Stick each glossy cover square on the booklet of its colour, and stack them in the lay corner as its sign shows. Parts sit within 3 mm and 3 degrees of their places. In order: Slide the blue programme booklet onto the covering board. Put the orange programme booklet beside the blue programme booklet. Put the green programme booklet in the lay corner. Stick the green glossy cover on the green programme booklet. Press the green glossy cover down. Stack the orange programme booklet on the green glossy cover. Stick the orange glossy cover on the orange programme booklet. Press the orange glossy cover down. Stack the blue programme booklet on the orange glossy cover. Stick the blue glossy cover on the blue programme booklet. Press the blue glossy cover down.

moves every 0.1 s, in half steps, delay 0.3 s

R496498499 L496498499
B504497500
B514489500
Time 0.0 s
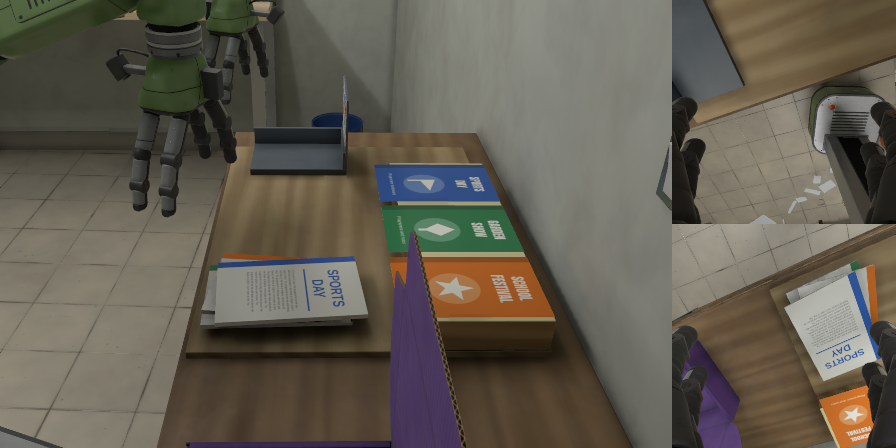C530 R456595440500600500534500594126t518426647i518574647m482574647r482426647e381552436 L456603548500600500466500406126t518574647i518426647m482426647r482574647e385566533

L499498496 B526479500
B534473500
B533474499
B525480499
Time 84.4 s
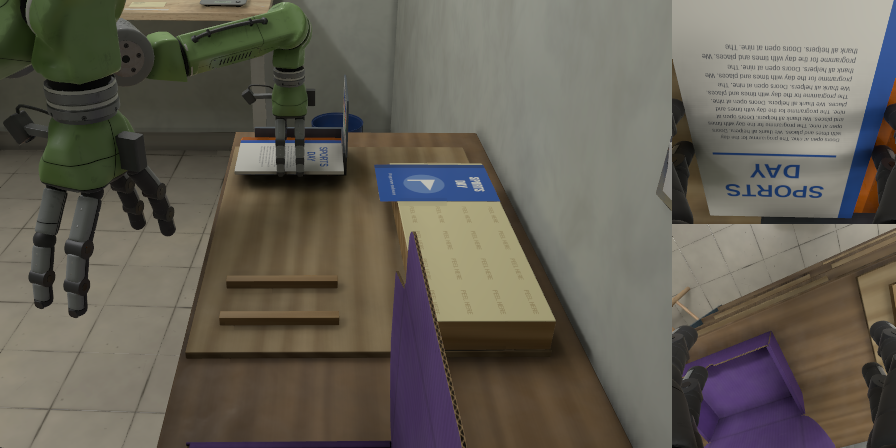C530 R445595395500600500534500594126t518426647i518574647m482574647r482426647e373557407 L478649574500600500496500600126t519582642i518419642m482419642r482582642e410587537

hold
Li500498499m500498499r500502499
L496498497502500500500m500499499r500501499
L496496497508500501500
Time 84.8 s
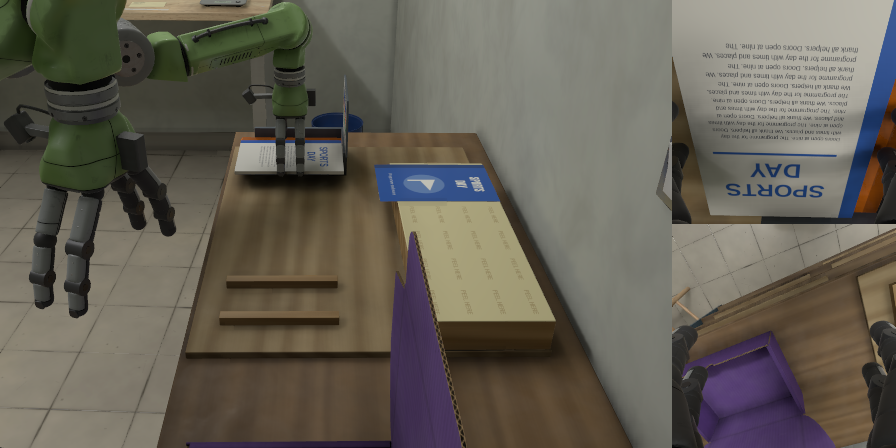C530 R445595395500600500534500594126t518426647i518574647m482574647r482426647e373557407 L478649574500600500496500600126t519587639i518415639m482414640r482586640e410587537

L496490497514502500500
L498486500520502501500
L497486506522500501500
L497490518516500500500
L495496530508500499500
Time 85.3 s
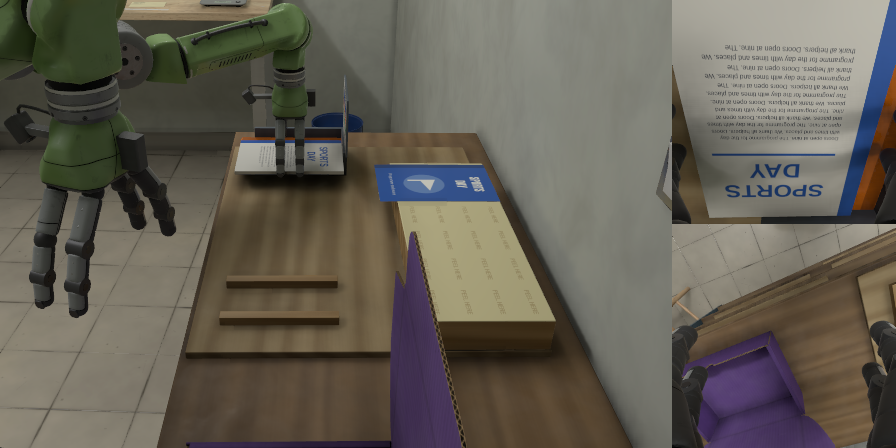C530 R445595395500600500534500594126t518426647i518574647m482574647r482426647e373557407 L478648574500600505497495600126t519587639i518414639m482414639r482587639e409588535

L497498534
L495500532
L497500522
L496498512
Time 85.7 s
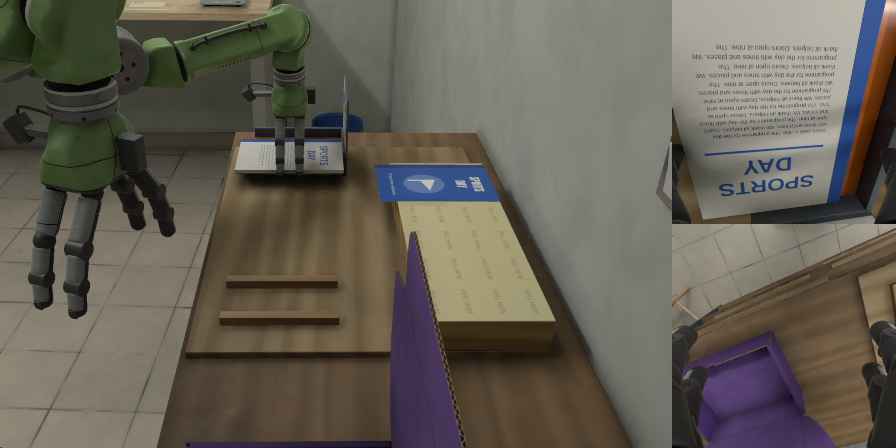C530 R445595395500600500534500594126t518426647i518574647m482574647r482426647e373557407 L478647577500599516497484599126t519587639i518413638m482413638r482587639e409589534

L497496504
hold
hold
hold
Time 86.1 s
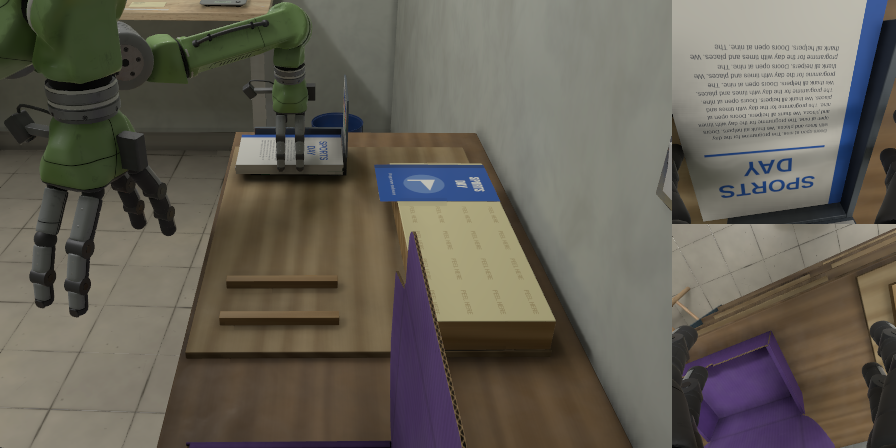C530 R445595395500600500534500594126t518426647i518574647m482574647r482426647e373557407 L478647582500599516497484599126t519587639i518413638m482413638r482587639e409588536

L497496495
L498490490
L498474484
L499460478
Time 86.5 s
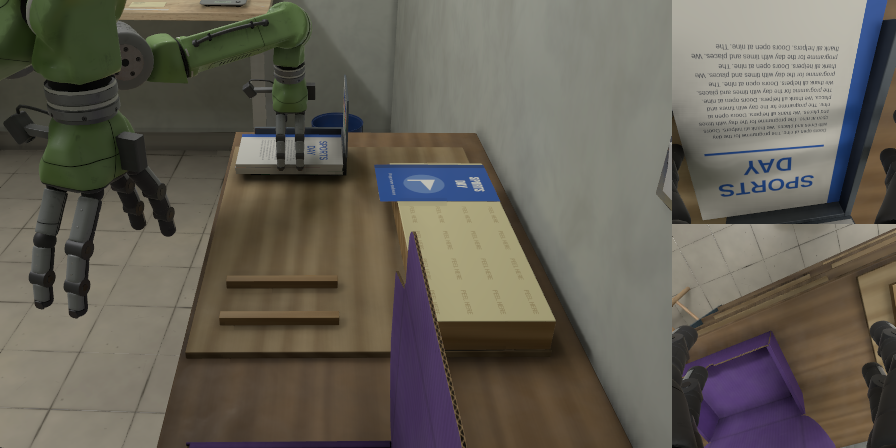C530 R445595395500600500534500594126t518426647i518574647m482574647r482426647e373557407 L478647583500599516497484599126t519587639i518413638m482413638r482587639e409588536

L499452469496494497500
L500452464493486493500t500497502i500503502m500502502r500497502
L502462458486478486500t500491506i500509506m500508506r500491506
L503476452483470481500t500488507i500512507m500512507r500488507
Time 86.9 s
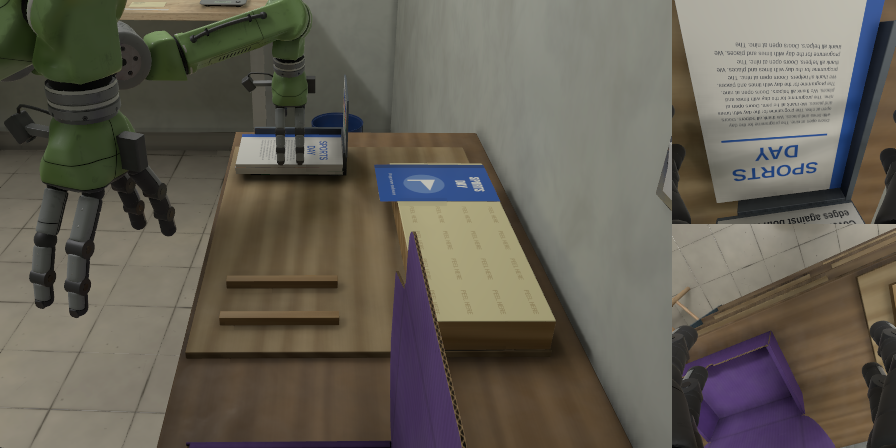C530 R445595395500600500534500594126t518426647i518574647m482574647r482426647e373557407 L478641579500599516497484599126t519587639i518413639m482413638r482587639e409587535

L504486448479464481500t500489506i500512506m500513506r500488506
L506492446477462478500t500491503i500512504m500513504r500488504
L507492444477462478500t500494501i500510502m500510502r500490502
L505494442477462476500t500495500i500511501m500511501r500489501
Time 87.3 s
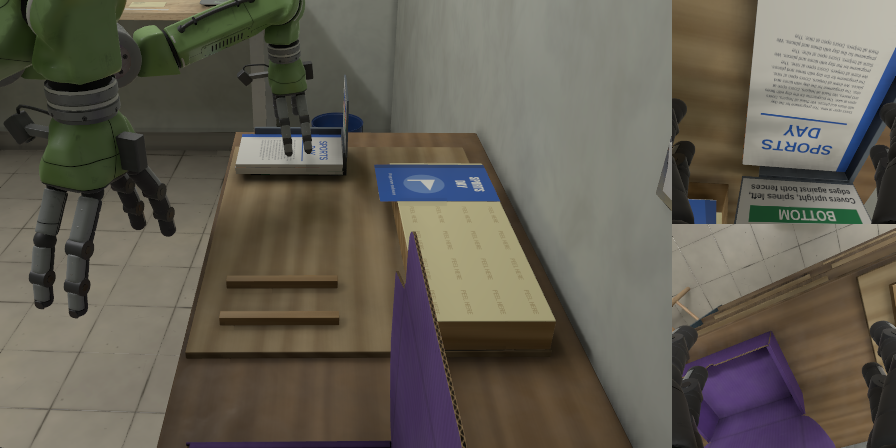C530 R445595395500600500534500594126t518426647i518574647m482574647r482426647e373557407 L479635570508599508478494597126t519577645i518422644m482421644r482578644e406586532

L505492442477462476500t500496500i500512500m500513500r500488500
L507494444477462476500t500495500i500511500m500512500r500489500
L512494449479462479500t500491500i500510500m500511500r500489500
L519498454479462479500t500490500i500511500m500512500r500489500
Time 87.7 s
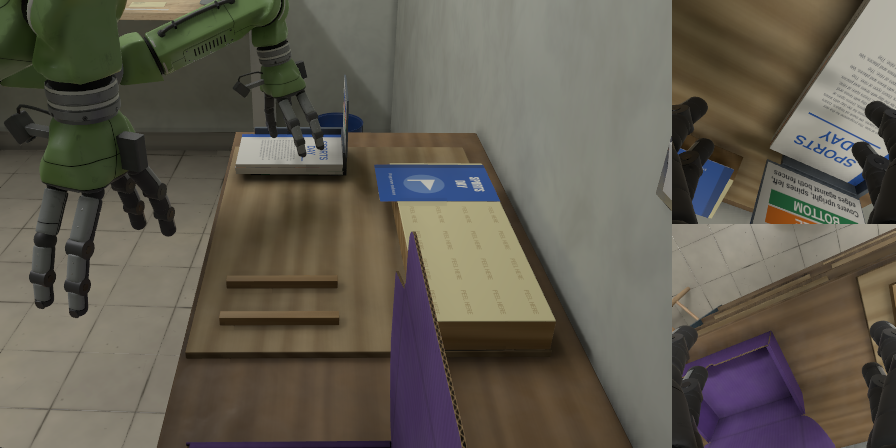C530 R445595395500600500534500594126t518426647i518574647m482574647r482426647e373557407 L481634558524597496453515587117t519569647i518435647m482435647r482565647e399589528

L530500464477462476500t500491500i500511500m500512500r500489500
L539502472477462476500t500491500i500511500m500512500r500489500
L546504477479462477500t500491500i500511500m500512500r500489500
L548506479479462477500t500491500i500511500m500512500r500489500
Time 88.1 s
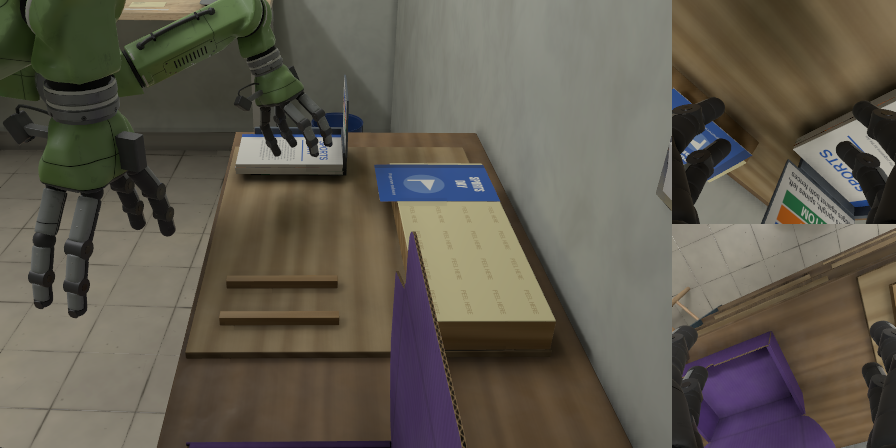C530 R445595395500600500534500594126t518426647i518574647m482574647r482426647e373557407 L486633548541591491435536567094t519558647i518449647m482450647r482551647e392593524

L547506481480462475500t500491500i500512500m500512500r500488500
L548506479480462475500t500490500i500512500m500512500r500488500
L550506479480462475500t500491500i500512500m500512500r500488500
L550506479479464477500t500489500i500513500m500511500r500487500
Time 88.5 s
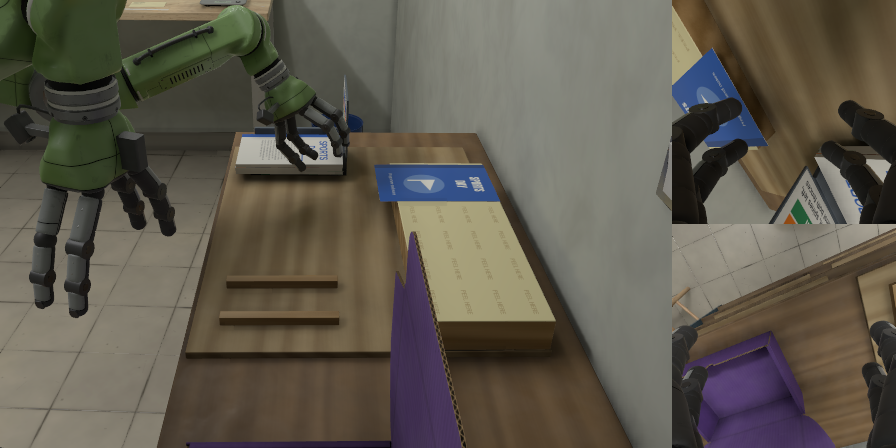C530 R445595395500600500534500594126t518426647i518574647m482574647r482426647e373557407 L496634543557581491427556540070t519548647i518461647m482464647r482538647e389597521

L547512483481468479500t500488500i500506500m500505500r500494500
L545520485485472481500t500488500i500506500m500504500r500494500
L540528490492480489500t500488500
L533530493495488493500t500498499i500507498m500506498r500493498
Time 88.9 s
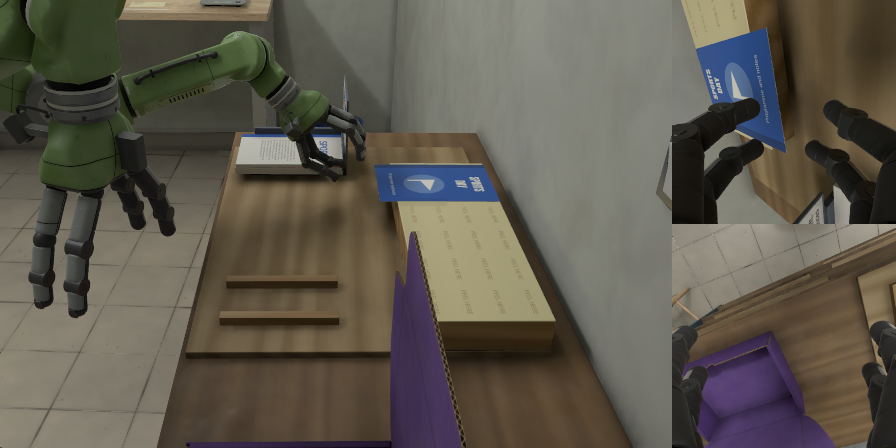C530 R445595395500600500534500594126t518426647i518574647m482574647r482426647e373557407 L507635539571570497431571511044t519535647i518476647m482477647r482524647e389600519

L523526497t500493498i500513496m500513496r500487496
L512518500t500499500i500501500m500501500r500500499
L504508501t500493499i500504499m500504499r500496499
Lt500499501i500493502m500493502r500507502
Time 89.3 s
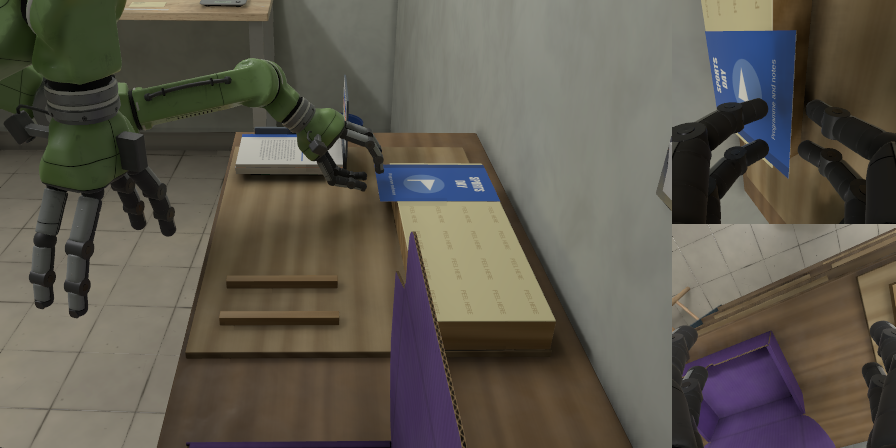C530 R445595395500600500534500594126t518426647i518574647m482574647r482426647e373557407 L516641538576565502435576497027t519525646i518481646m482481646r482518646e392602517

hold
hold
L506504499
L514508500502502498500
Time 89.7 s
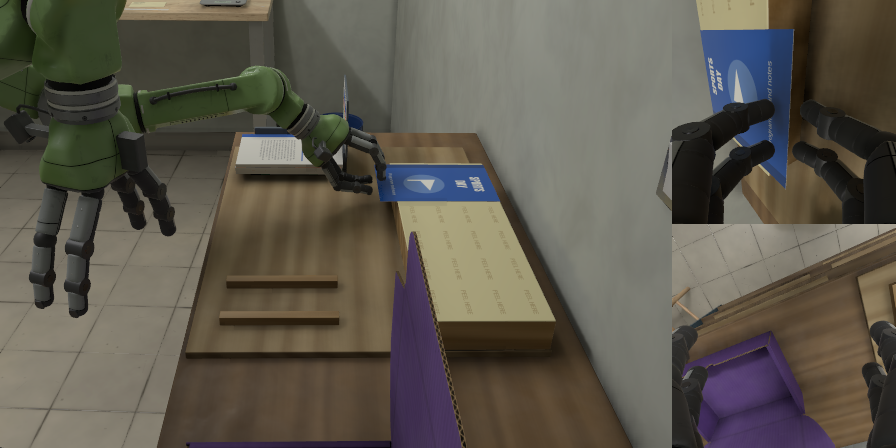C530 R445595395500600500534500594126t518426647i518574647m482574647r482426647e373557407 L517643538576564502436576498020t519520646i518483646m482484645r482517646e394602518

L520508501
L518506501
L510500500
hold
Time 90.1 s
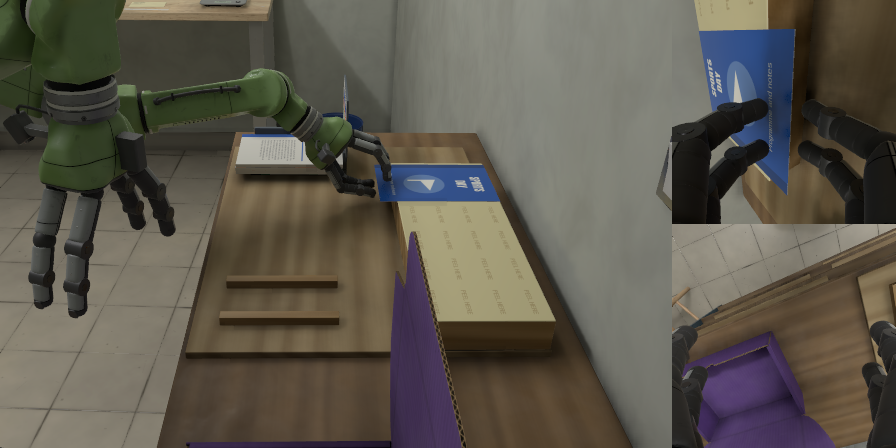C530 R445595395500600500534500594126t518426647i518574647m482574647r482426647e373557407 L519645538577564502436577499025t519521647i518480647m482480646r482520646e396602518

hold
Lt500495500i500505500m500504500r500495500
hold
Lt500495500i500505500m500505500
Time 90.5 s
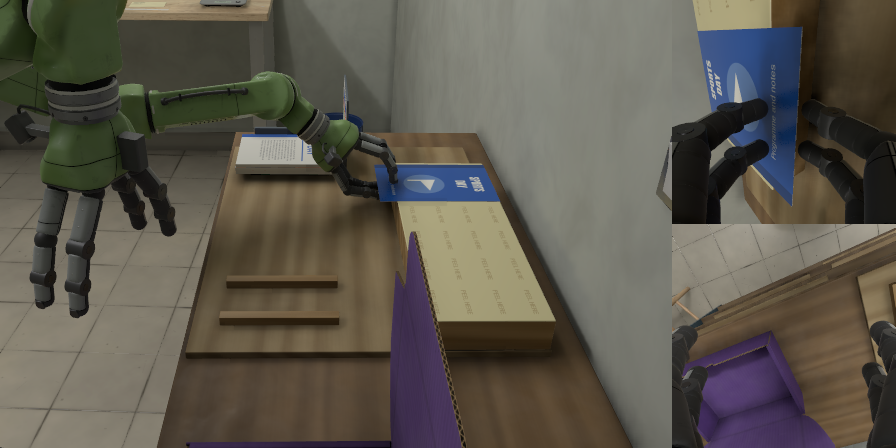C530 R445595395500600500534500594126t518426647i518574647m482574647r482426647e373557407 L522646538577564502436577499025t519521647i518480647m482480646r482520646e398601518

Lt500495500i500505500m500505500r500495500
Lt500495500i500505500m500504500r500495500
Lt500495500i500505500m500505500
Lt500495500i500505500m500505500r500495500
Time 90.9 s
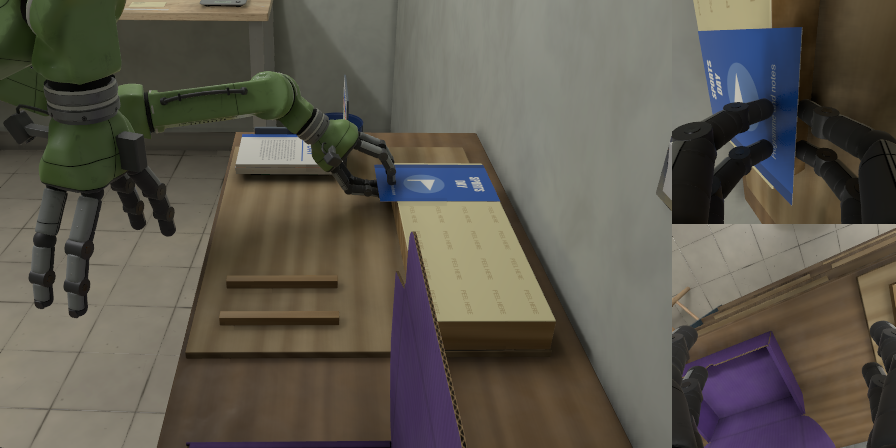C530 R445595395500600500534500594126t518426647i518574647m482574647r482426647e373557407 L522645538577564502436577499015t519515647i518485647m482484646r482515646e398601518

Lt500495500i500505500m500505500r500495500
Lt500497500i500501500m500505500r500495500
Lt500501500m500500499r500495500
Lt500496498i500508497m500506498r500495498
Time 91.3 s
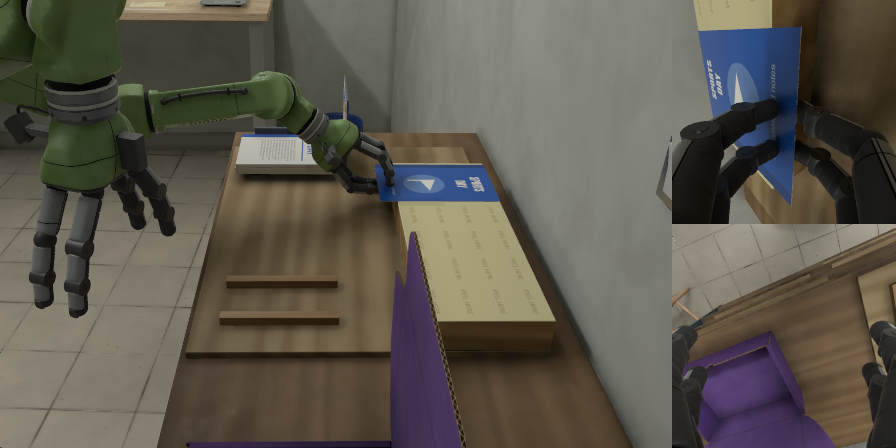C530 R445595395500600500534500594126t518426647i518574647m482574647r482426647e373557407 L522645538577564502436577499004t519510647i518489647m482489647r482510647e398601518

Lt500489495i500517492m500515493r500487493
Lt500483491i500525487m500523488r500479487
Lt500484492i500526486m500524487r500478487
L494504499500500502500t500487493m500524487
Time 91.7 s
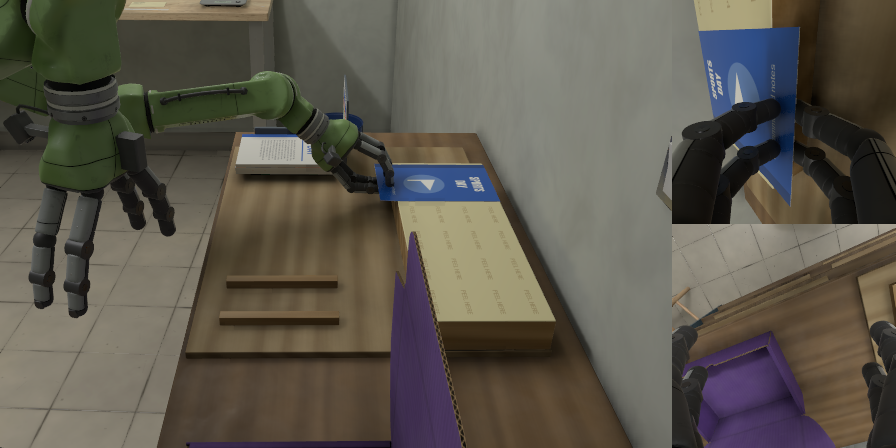C530 R445595395500600500534500594126t518426647i518574647m482574647r482426647e373557407 L522645538577564502436577499002t519508647i518490647m482490647r482507647e398601518

hold
hold
L498502500r500480489
L502494498
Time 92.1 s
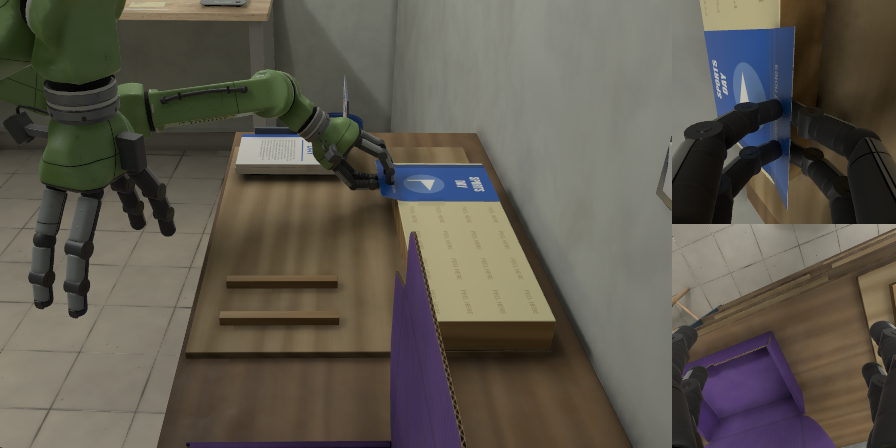C530 R445595395500600500534500594126t518426647i518574647m482574647r482426647e373557407 L522644538578563502437578499000t519504645i518492646m482492646r482504645e398601518

L510478500
L520464499
L530446501
L536430500
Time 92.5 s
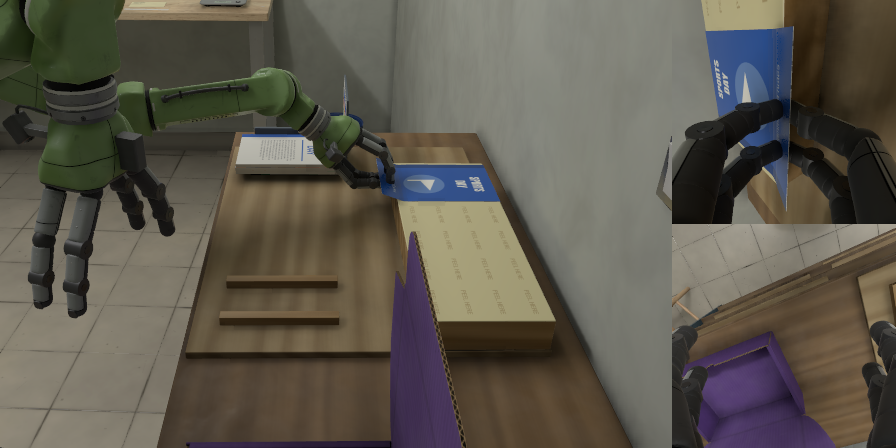C530 R445595395500600500534500594126t518426647i518574647m482574647r482426647e373557407 L523643538577564502436577499000t519504645i518493646m482493645r482504645e399600518

L546410501i500524486m500524486r500482490
L555406500
L551396500
L543400498
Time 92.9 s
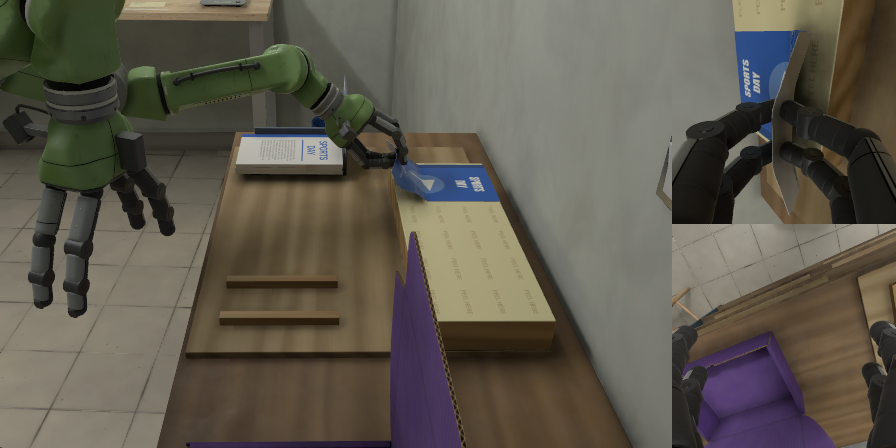C530 R445595395500600500534500594126t518426647i518574647m482574647r482426647e373557407 L529632538577564502436577499000t519504644i518493646m482493646r482504644e404595519

L529394498
L508408499
L486414500
L464438500
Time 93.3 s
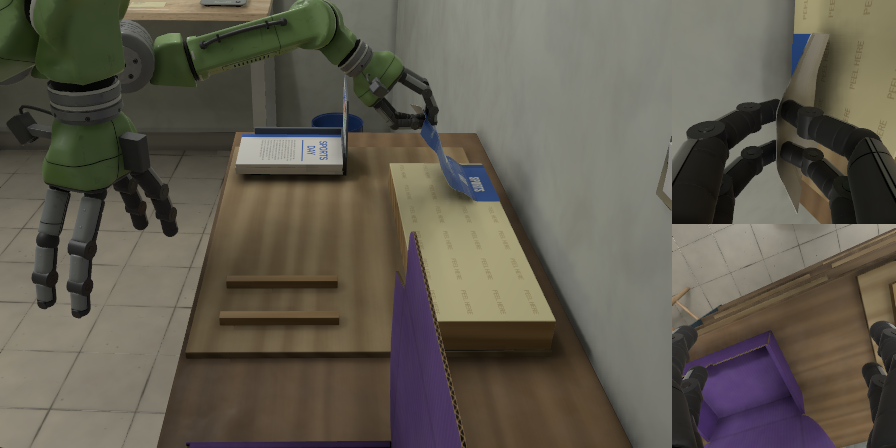C530 R446595395500600500534500594126t518426647i518574647m482574647r482426647e373557407 L540613538577564502436577499000t519504645i518493646m482494646r482504645e415583521

L441454499
L423468500
L405482500
L393492500
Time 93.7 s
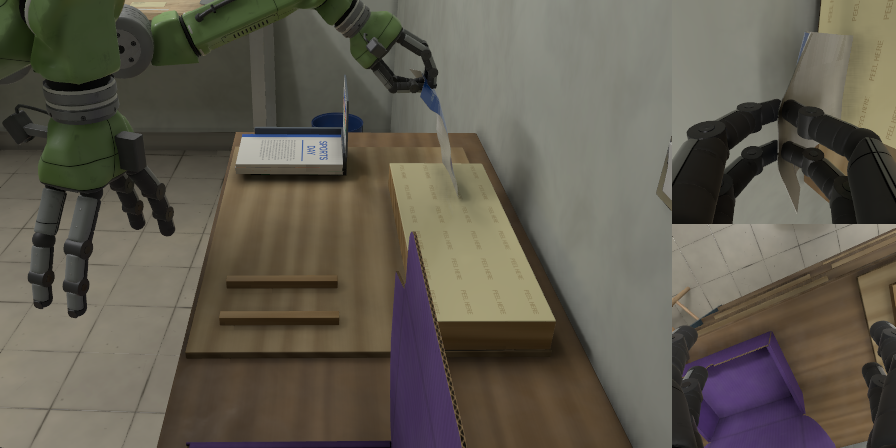C530 R445595395500600500534500594126t518426647i518574647m482574647r482426647e372557407 L536597539577564502436577499000t519504645i518494646m482494646r482504644e416578521

L385500499
L383502500
L390504505t500488494r500482491
L399504515
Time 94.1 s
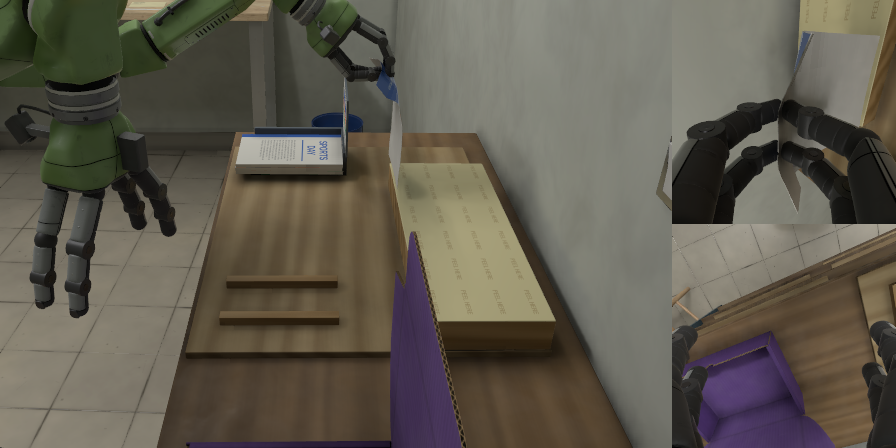C530 R445595395500600500534500594126t518426647i518574647m482574647r482426647e373557407 L517594539577564502436577499000t519504645i518494646m482494646r482504644e402584520

L413506527
L429508542
L447510559
L462512575
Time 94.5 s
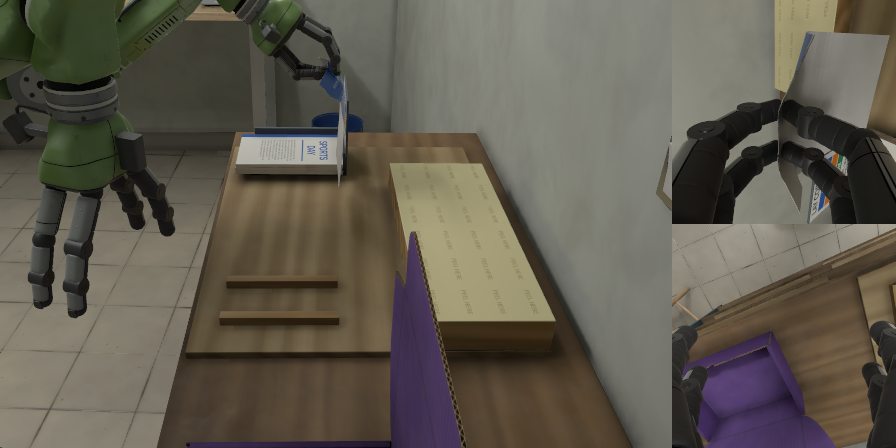C530 R445595395500600500534500594126t518426647i518574647m482574647r482426647e373557407 L495594541577563502437577499000t519504645i518494646m482494646r482505645e385591517

L480512590
L493512598
L498508595
L499508585
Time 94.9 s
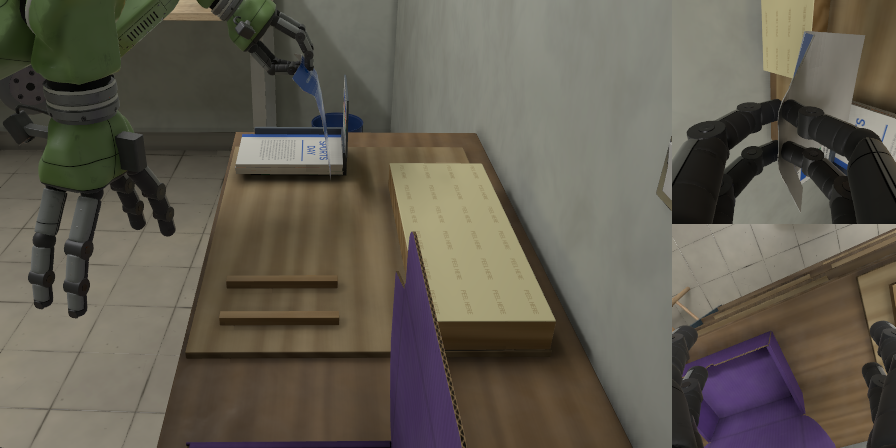C530 R445595395500600500534500594126t518426647i518574647m482574647r482426647e373557407 L486596554577564502436577499000t519504645i518494646m482494646r482505645e378592519

L500506569
L500504555i500524486m500523486r500483492
L498502536
L497498522
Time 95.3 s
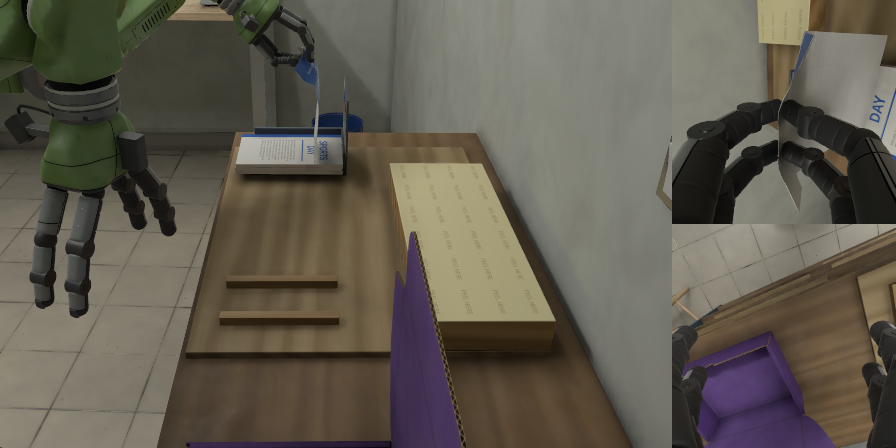C530 R445595395500600500534500594126t518426647i518574647m482574647r482426647e373557407 L486599573577564501436577499000t519504645i518494646m482494646r482505645e382591528

L497498510
Le511516510
hold
hold
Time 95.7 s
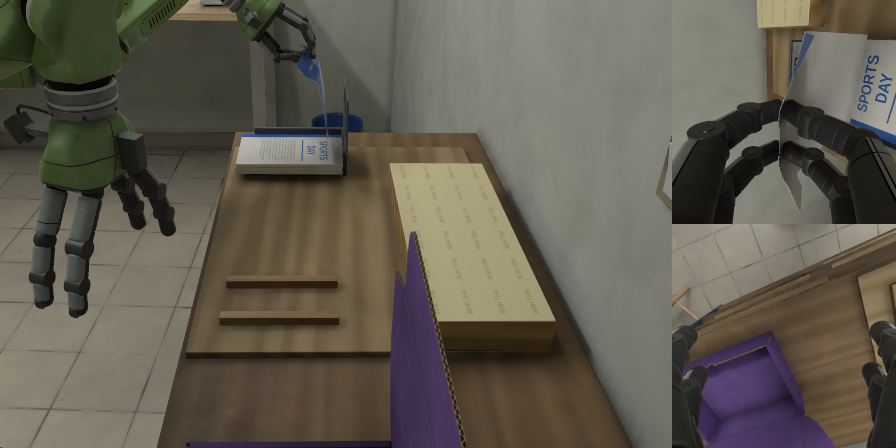C530 R445595395500600500534500594126t518426647i518574647m482574647r482426647e373557407 L486600580577564502436577499000t519504645i518494646m482494645r482505645e384589532

L506500499
L516502500500500500500
L530504503
L538504504
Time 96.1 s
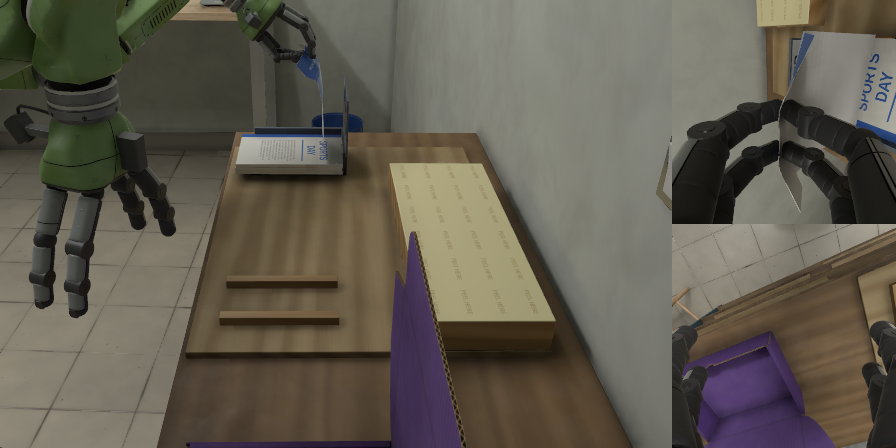C530 R445595395500600500534500594126t518426647i518574647m482574647r482426647e373557407 L486600581577564502436577499000t519504645i518494646m482494645r482505645e385590533

L538506504
L526508504500500500500
L502512502
L476516498
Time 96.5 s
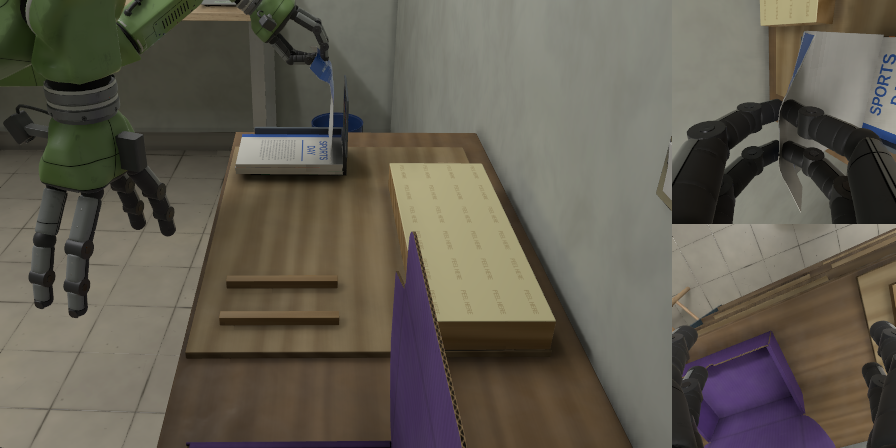C530 R445595395500600500534500594126t518426647i518574647m482574647r482426647e373557407 L493601581577564502436577499000t519504645i518494646m482494645r482505645e389589535

L448524498
L432532498t500488494i500524485m500524485
L428538497
L428546497
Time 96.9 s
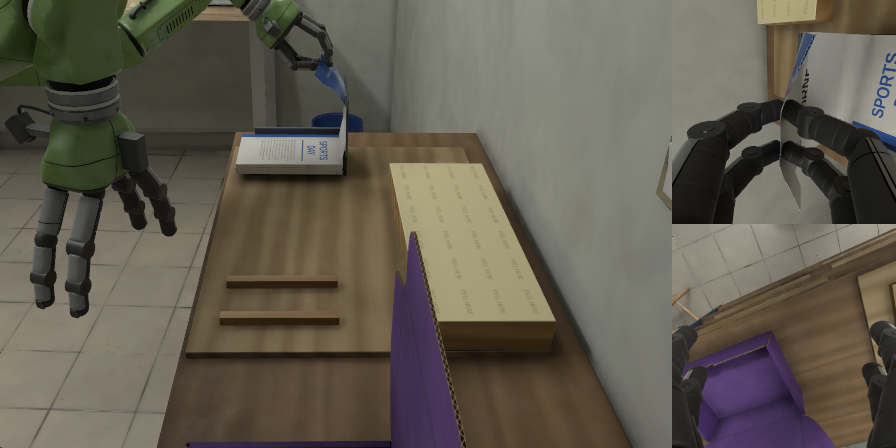C530 R445595395500600500534500594126t518426647i518574647m482574647r482426647e373557407 L493604582576564502436576499000t519504645i518494646m482494645r482505645e390589535

L432552498
L434556498
L438558497
L442560497
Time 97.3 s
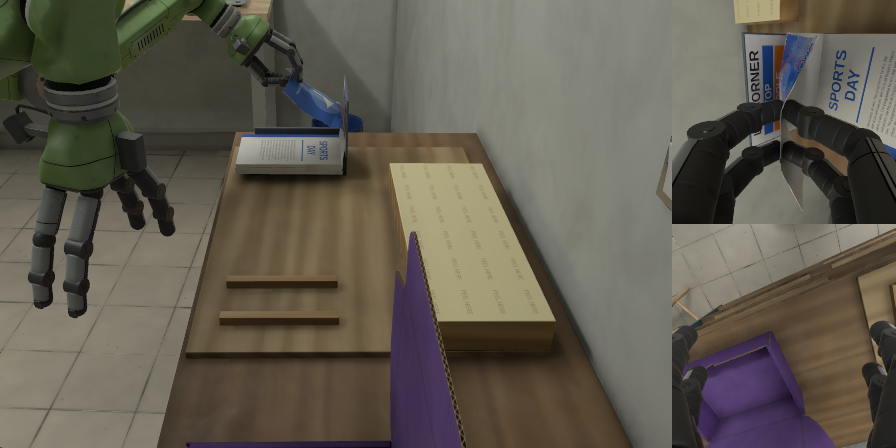C530 R445595395500600500534500594126t518426647i518574647m482574647r482426647e373557407 L478613581577564502436577499000t519505645i518494646m482494645r482505645e379596530

L448564498
L454564499
L462558498
L468550499
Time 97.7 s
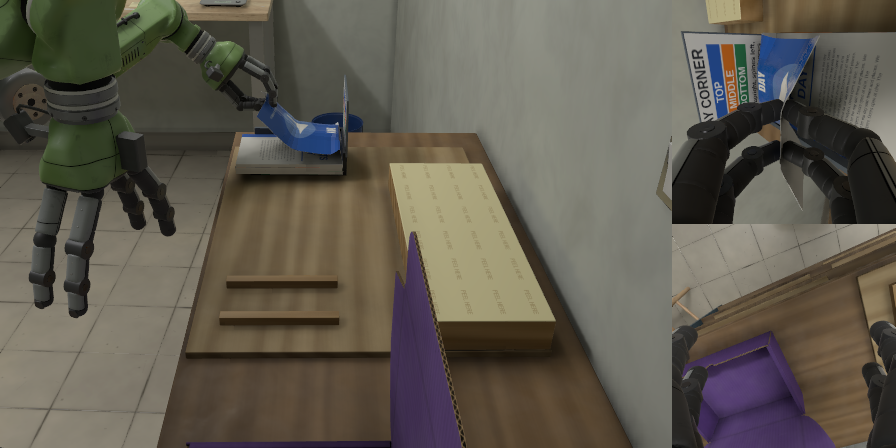C530 R445595395500600500534500594126t518426647i518574647m482574647r482426647e373557407 L466626581577564502436577499000t519505645i518494646m482494645r482505645e370601524

L476538498
L484524500
L492514499
hold
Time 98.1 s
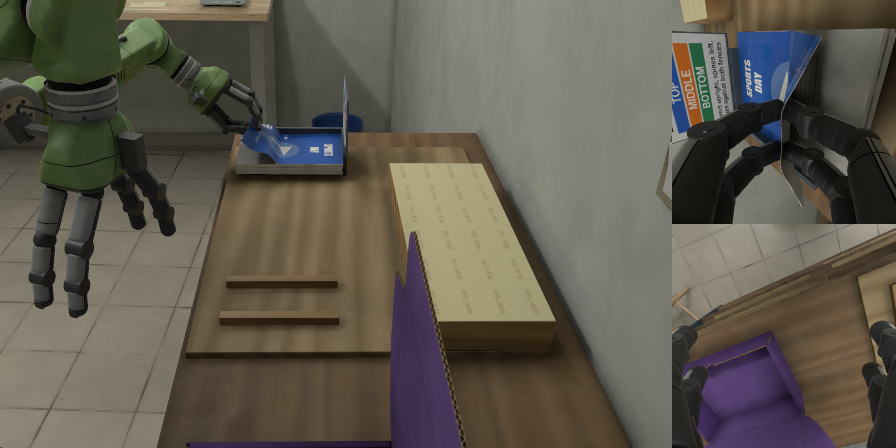C530 R445595395500600500534500594126t518426647i518574647m482574647r482426647e373557407 L459637581577564501436577499000t519505645i518494646m482494645r482505645e365605519

hold
Lr500484492
L498498500
hold
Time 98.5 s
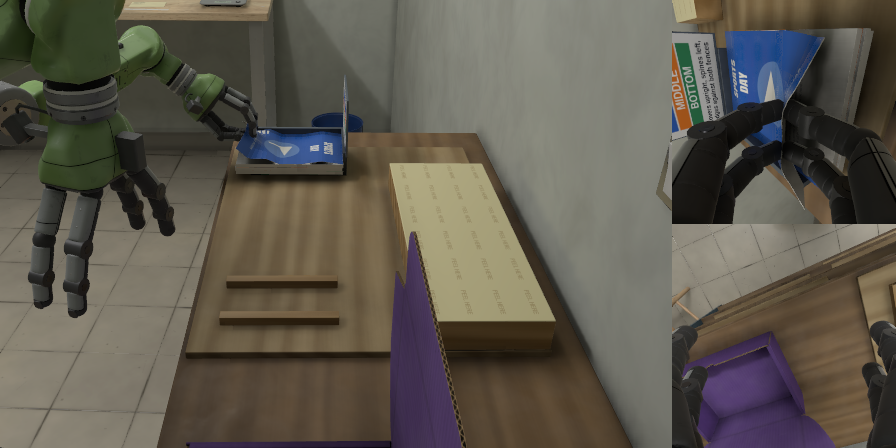C530 R445595395500600500534500594126t518426647i518574647m482574647r482426647e373557407 L457640581577564502436577499000t519505645i518494646m482494645r482505645e364606518

hold
hold
Lt500490495i500520488m500520488r500486494
Lt500496498i500509496m500509496r500494498
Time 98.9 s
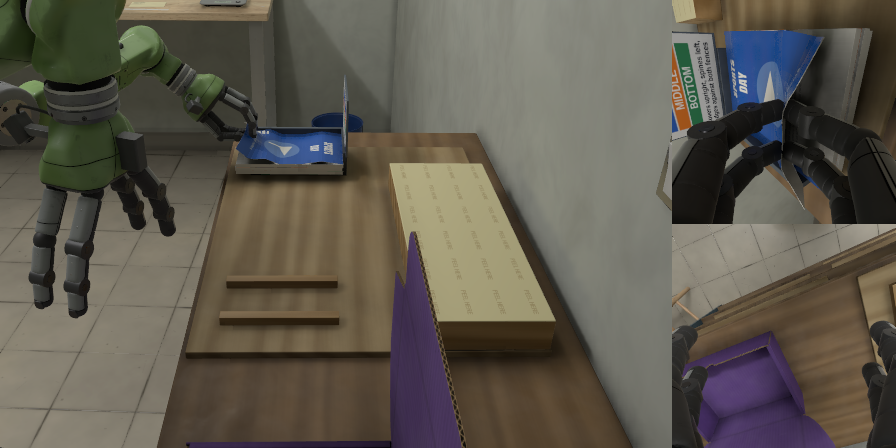C530 R445595395500600500534500594126t518426647i518574647m482574647r482426647e373557407 L457640581576564501436577499000t519505645i518494646m482494645r482505645e364606518

Lt500501500i500499500m500499500r500501500
Lt500502500i500498500m500498500r500502500
Lt500502500i500498500m500498500r500502500
Lt500503500i500498500m500498500r500502500
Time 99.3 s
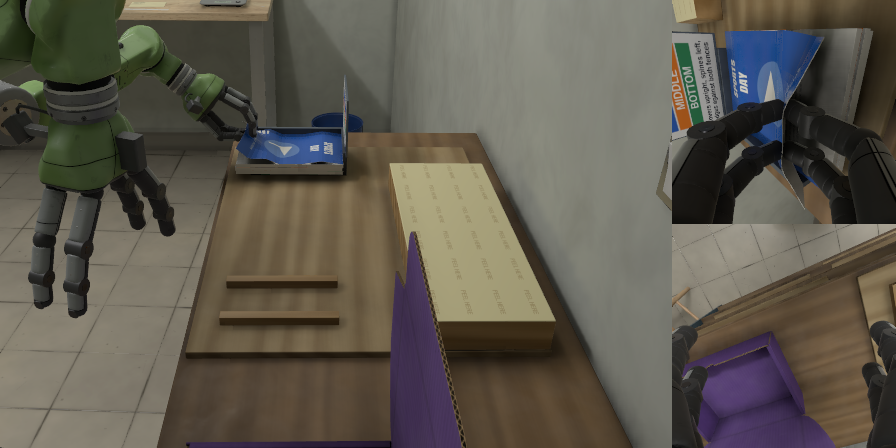C530 R445595395500600500534500594126t518426647i518574647m482574647r482426647e373557407 L457640581577564502436577499000t519506645i518494646m482494645r482506646e364606518

Lt500505500i500496500m500496500r500505500
Lt500510500i500490500m500490500r500510500
Lt500513501i500487501m500487501r500513501
Lr500511501
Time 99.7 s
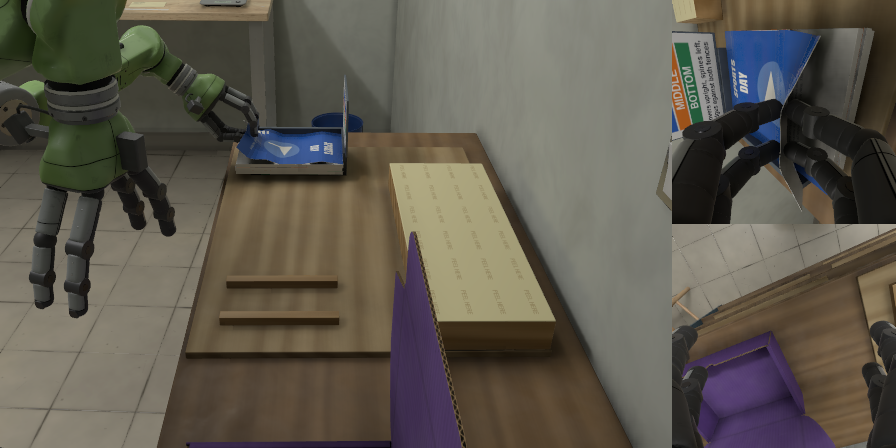C530 R445595395500600500534500594126t518426647i518574647m482574647r482426647e373557407 L457640581577564502436577499002t519509646i518491646m482491646r482508646e364606518

hold
Li500497500
Lr500502500
L482494497m500499500
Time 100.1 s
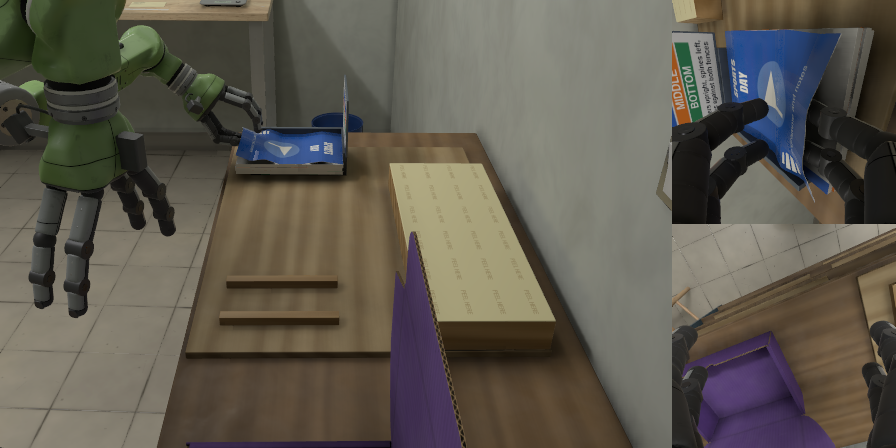C530 R445595395500600500534500594126t518426647i518574647m482574647r482426647e373557407 L457640581577564502436577499026t519521646i518479647m482479646r482520646e364606518

L462490498
L450486498
L446486498
L462490498
